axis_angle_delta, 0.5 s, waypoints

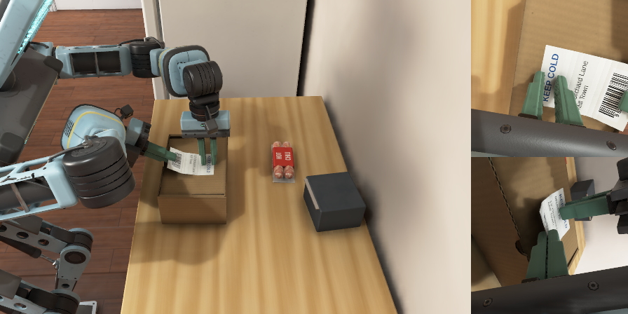R 482 -2 916, 88 -3 -48, 47 -2 88, 0. L 575 -1 908, 3 -17 -99, -100 5 -4, 14. Base. Camera 602 -808 1623, 4 75 -66, 100 -4 0

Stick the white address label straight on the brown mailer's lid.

right position: -0.1 0.0 0.0; gripper: 1.3
left position: 0.0 0.1 -0.6; rotation: 0.29 0.94 -0.15 0.2
base: 0.0 0.0 0.0
